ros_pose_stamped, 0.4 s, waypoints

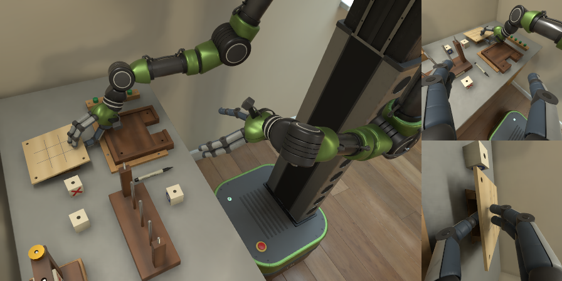R 735 -239 858, 89 31 -32, 34 -1 94, 11, tips 0 -23 145, 12 5 146, -12 5 146. L 427 8 1023, 58 -64 -50, -74 -67 0, 126, tips 0 75 145, 12 -74 147, -12 -74 147. Base. Camera 773 447 1619, -40 -52 -75, -86 50 11
right_pose: {position: {x: 0.7353, y: -0.2385, z: 0.8584}, orientation: {x: 0.507, y: 0.634, z: 0.496, w: 0.309}}
right_gripper: {position: 0.0110}
right_thumb: {thumb_x: 0.0000, thumb_y: -0.0230, thumb_z: 0.1449}
right_index: {index_x: 0.0115, index_y: 0.0051, index_z: 0.1456}
right_middle: {middle_x: -0.0115, middle_y: 0.0051, middle_z: 0.1456}
left_pose: {position: {x: 0.4270, y: 0.0079, z: 1.0228}, orientation: {x: 0.792, y: -0.351, z: 0.457, w: 0.200}}
left_gripper: {position: 0.1261}
left_thumb: {thumb_x: 0.0000, thumb_y: 0.0752, thumb_z: 0.1454}
left_index: {index_x: 0.0115, index_y: -0.0741, index_z: 0.1465}
left_middle: {middle_x: -0.0115, middle_y: -0.0741, middle_z: 0.1465}
base: {forward: 0.0000, left: 0.0000, turn_left: 0.000}

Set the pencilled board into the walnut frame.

right_pose: {position: {x: 0.6971, y: -0.2346, z: 0.9117}, orientation: {x: 0.466, y: 0.589, z: 0.551, w: 0.364}}
right_gripper: {position: 0.0000}
right_thumb: {thumb_x: 0.0000, thumb_y: 0.0006, thumb_z: 0.1341}
right_index: {index_x: 0.0115, index_y: -0.0127, index_z: 0.1363}
right_middle: {middle_x: -0.0115, middle_y: -0.0133, middle_z: 0.1365}
left_pose: {position: {x: 0.4267, y: 0.0081, z: 1.0229}, orientation: {x: 0.792, y: -0.351, z: 0.457, w: 0.200}}
base: {forward: -0.0001, left: 0.0002, turn_left: 0.000}
